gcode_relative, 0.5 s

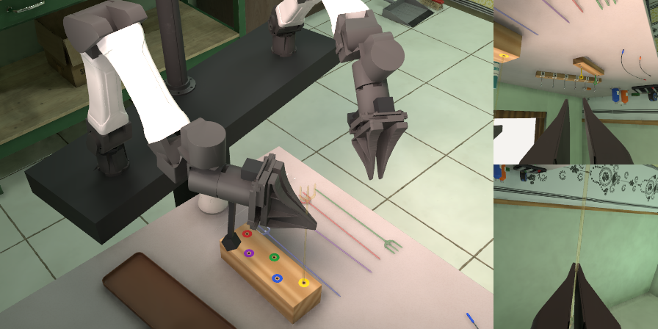R 557 -284 199, 93 36 -7, -37 93 -2, 1. L 561 -85 167, 58 -55 -59, 64 77 -9, 15. Camera 892 -798 874, -50 55 -67, 76 65 -3

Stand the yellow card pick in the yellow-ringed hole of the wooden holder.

T1 G91 G1 X3.1 Y-0.6 Z-14.4 A-0.1 B0.5 C0.0 S0.0
